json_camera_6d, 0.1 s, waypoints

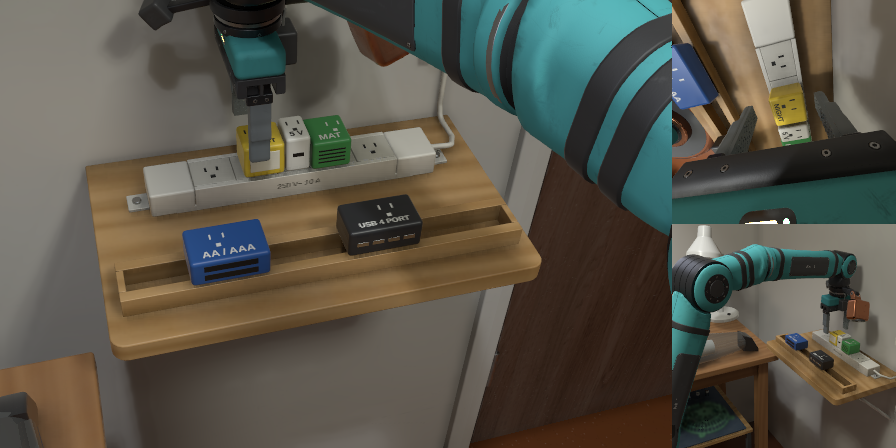R -89 -102 889, -5 73 68, -29 -66 69, 72. Camera 621, 5 -73 -68
{"arm": {"position": [-0.089, -0.102, 0.889], "rotation": [-0.957, 0.162, -0.241, -0.287, -0.661, 0.693], "gripper": 0.072}}

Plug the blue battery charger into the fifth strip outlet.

{"arm": {"position": [-0.090, -0.099, 0.864], "rotation": [-0.957, 0.160, -0.244, -0.287, -0.661, 0.693], "gripper": 0.072}}
